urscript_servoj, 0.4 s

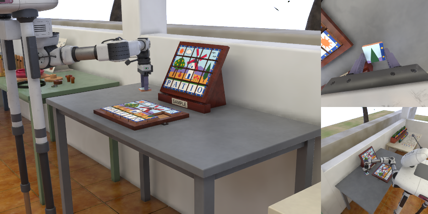R joints 60 95 -91 104 -85 88 -116, 735 -66 71, 0 0 -100, 35 94 0, 55. Torso joints 595. Base. Camera -465 -1823 512, 58 78 -25, 80 -60 -3
servoj([1.0436, 1.6565, -1.5888, 1.8160, -1.4920, 1.5284, -2.0161])
rq_move(127)
set_torso([0.595])
set_base([0.000, 0.000, 0.0000])

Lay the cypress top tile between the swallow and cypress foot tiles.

servoj([1.1918, 1.6663, -1.5917, 1.8673, -1.4859, 1.5180, -1.7954])
rq_move(138)
set_base([0.000, 0.000, -0.0001])
